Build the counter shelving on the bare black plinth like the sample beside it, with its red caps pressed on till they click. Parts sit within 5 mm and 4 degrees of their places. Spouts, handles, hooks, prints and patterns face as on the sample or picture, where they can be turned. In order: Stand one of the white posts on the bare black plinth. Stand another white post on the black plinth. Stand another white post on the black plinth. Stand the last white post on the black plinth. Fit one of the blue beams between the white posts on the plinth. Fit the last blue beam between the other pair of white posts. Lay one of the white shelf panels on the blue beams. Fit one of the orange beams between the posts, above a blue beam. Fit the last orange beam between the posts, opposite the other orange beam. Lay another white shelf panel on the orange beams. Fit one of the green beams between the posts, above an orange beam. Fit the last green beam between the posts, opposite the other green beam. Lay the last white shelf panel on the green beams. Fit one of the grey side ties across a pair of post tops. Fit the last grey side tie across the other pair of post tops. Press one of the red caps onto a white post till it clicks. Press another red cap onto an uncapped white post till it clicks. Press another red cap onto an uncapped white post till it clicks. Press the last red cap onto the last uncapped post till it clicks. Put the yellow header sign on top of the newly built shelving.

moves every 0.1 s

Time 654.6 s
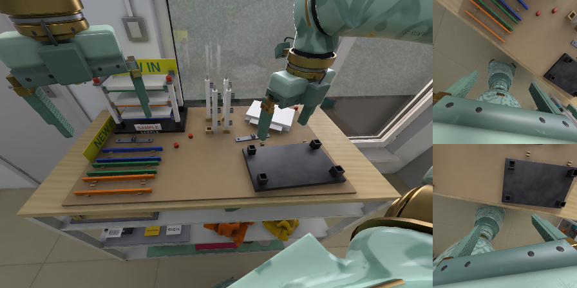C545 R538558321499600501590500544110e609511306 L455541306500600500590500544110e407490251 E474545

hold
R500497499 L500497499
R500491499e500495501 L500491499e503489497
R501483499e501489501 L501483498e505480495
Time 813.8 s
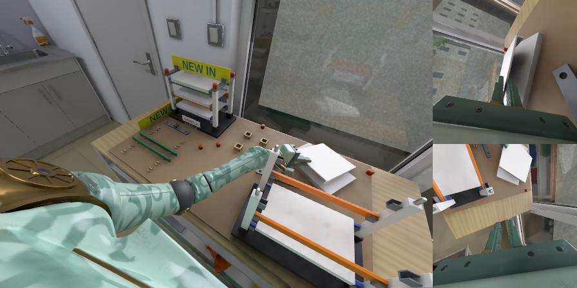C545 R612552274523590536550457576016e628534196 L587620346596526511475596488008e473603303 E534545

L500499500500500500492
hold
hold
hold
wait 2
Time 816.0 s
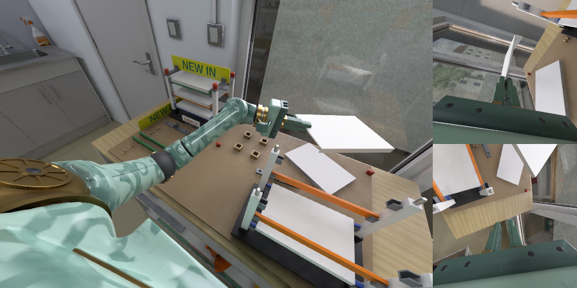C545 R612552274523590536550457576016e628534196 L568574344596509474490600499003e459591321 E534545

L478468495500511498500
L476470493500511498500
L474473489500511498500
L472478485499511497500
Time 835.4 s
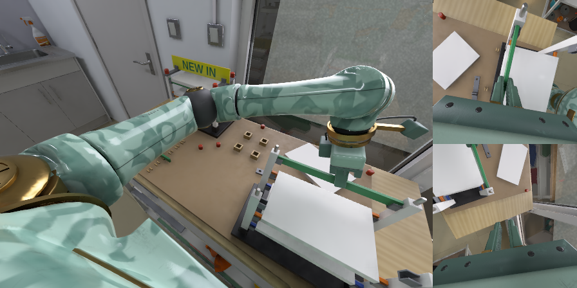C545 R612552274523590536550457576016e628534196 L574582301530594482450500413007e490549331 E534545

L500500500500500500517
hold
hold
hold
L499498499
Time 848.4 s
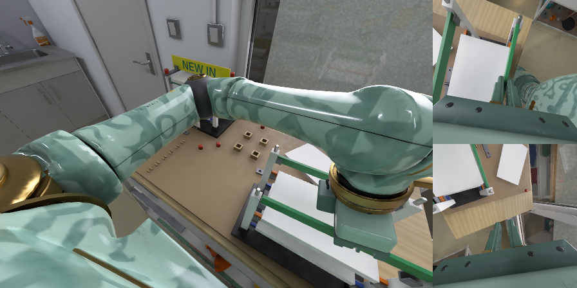C545 R612552274523590536549457576016e628534196 L556575270530594484453500412007e492542330 E534545

L501503502500503500500
L500503502
L499504501500501500500
L499505500
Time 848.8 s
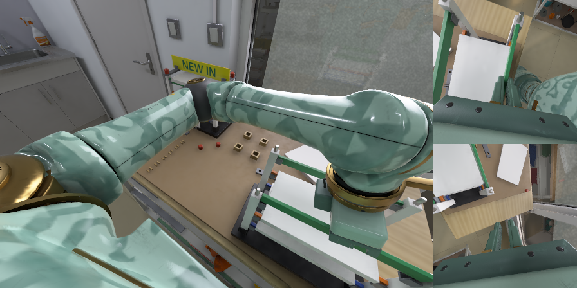C545 R612552274523590536550457576016e628534196 L556577271530594483450500413007e491544331 E534545

L500505499
L500504499
L499502500
hold
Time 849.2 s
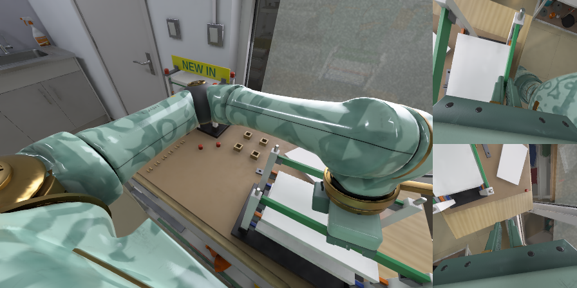C545 R612552274523590536550457576016e628534196 L556579271530594483450500413007e491546331 E534545

hold
hold
L500502499e501507499
L500505500e500509499
L500506500
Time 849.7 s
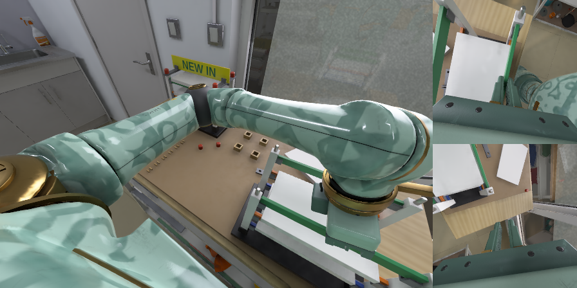C545 R611552274523590536550457576016e628534196 L556580271529594483450500413007e491548330 E534545

L499505499
L499503499
hold
hold
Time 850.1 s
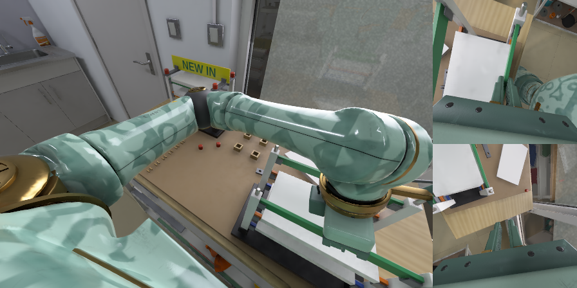C545 R612552274523590536550457576016e628534196 L556582271530594483450500413007e491549330 E534545

R504504502501501501500 L500500500500500500517
R509509505502502502500 L500499500
R512511507505506505500 L500491500
R512512508508510508500 L500482500
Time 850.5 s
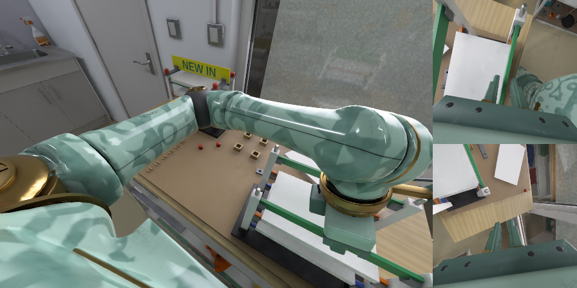C545 R614554275522590537553457573016e628538195 L556581271530594482450500413024e491548331 E534545

R514514510511513512500 L499475500
R517518513514515516500 L499470505501501500500
R518521515515517519500 L499472521505504500500
R518522517515519521540 L499476536509508499500e486483508
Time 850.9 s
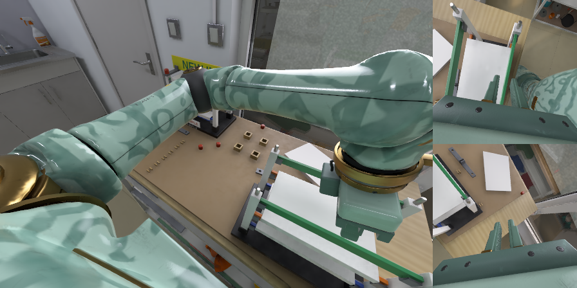C545 R622563282510585551578461548016e627548189 L556568276530594485448503415024e490537332 E534545

R517523519514519522540 L498483547511510499500e483492509
R516524520513518524540 L496489553512510500500e482497509
R514525521512517525540 L493493554512510500500
R512526522511516526540 L489494554512511500500
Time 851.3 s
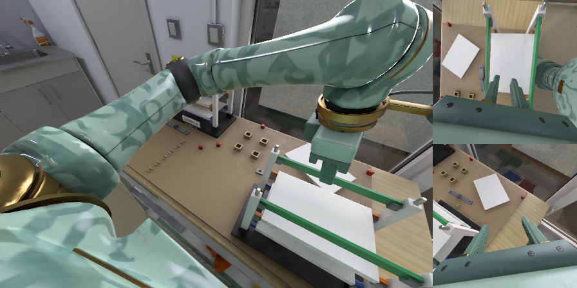C545 R629572289499577564596483522070e625560187 L555563295529596495437515424024e482536336 E534545

R508526523510516527519 L483494553513511501500
R504525524509515527500 L479494550512510501500
R501525524508513528500 L475493548512510502500e472503508
R499526525508512530500 L471493547512510502500
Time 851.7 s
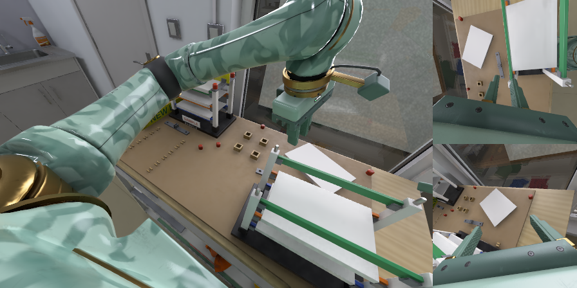C545 R633585301483561577596529498103e620574193 L545560320528596509424528441024e469536341 E534545

R496524525507511530500 L467493543512510503500
R492523525505510530500 L463494540512511503500
R489523525504509530500 L460493536512511504500e463504503
R486522525503507531500 L458493533512510504500e462506501
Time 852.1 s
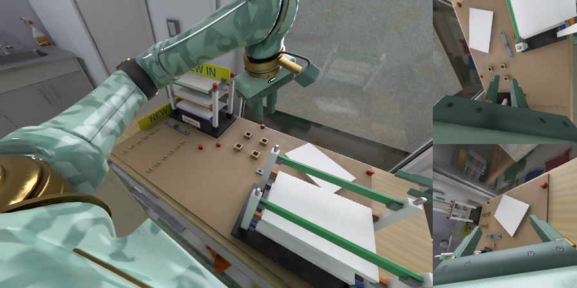C545 R630595312471543585570570489103e612586203 L529557338526594522415533460024e453538343 E534545

R484522524502506532500 L456493531512510504500e459507499
R484519522502505530500 L455494528511509505500e460505496
R484518519501503528500 L459494522509507504500
R487517516500501525500 L466495517506505503500
